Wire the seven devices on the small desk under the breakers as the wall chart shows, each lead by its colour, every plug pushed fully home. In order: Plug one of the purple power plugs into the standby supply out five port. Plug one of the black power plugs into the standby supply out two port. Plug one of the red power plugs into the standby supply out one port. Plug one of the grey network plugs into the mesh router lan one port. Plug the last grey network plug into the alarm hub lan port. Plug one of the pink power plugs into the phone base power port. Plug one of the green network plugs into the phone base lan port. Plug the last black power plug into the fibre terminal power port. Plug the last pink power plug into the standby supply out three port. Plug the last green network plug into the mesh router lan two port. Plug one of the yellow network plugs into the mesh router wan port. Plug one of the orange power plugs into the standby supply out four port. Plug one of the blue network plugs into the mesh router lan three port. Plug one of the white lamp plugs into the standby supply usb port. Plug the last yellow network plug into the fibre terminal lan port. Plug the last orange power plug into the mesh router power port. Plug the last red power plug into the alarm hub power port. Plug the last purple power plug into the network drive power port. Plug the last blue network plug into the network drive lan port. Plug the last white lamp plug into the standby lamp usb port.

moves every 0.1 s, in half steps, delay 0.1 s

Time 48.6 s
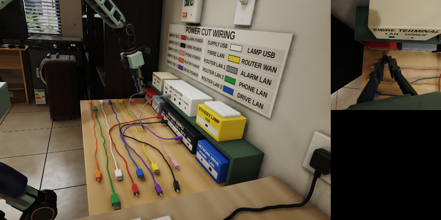C521 R476573512527594519560499420015e411457442

R504540501499536502500
R504532501500530500500
R502522501501522498500
R501512498500512500500
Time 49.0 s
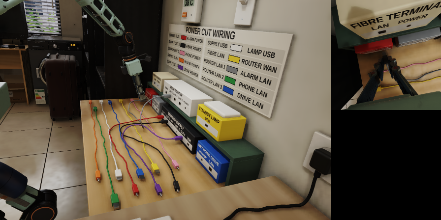C521 R477581513530595512540499409015e407465450

R501504498500504500500
hold
hold
R503498503
